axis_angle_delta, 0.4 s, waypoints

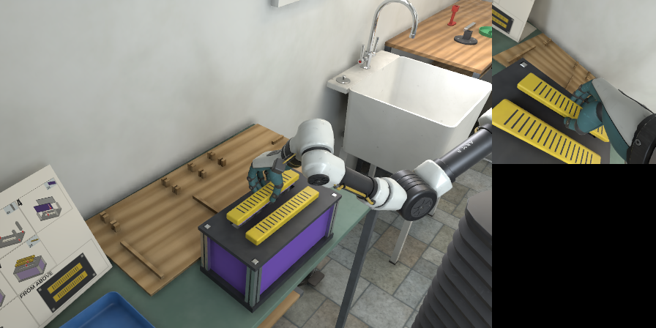R 611 -302 1055, 2 1 -100, 53 -84 0, 33, tips 15 22 124, 21 71 126, 4 70 126, -13 70 122, -28 67 109. Base. Camera 934 443 1742, -27 -75 -60, -95 31 4

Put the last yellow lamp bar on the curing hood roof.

position: 0.1 0.1 -0.4; rotation: 0.55 -0.22 -0.80 1.3; gripper: 1.9; thumb: 0.0 1.4 -0.3; index: 0.0 -0.7 -0.1; middle: 0.0 -0.5 -0.1; ring: 0.0 -0.2 0.0; little: 0.0 0.0 0.0
base: 0.0 0.0 0.0
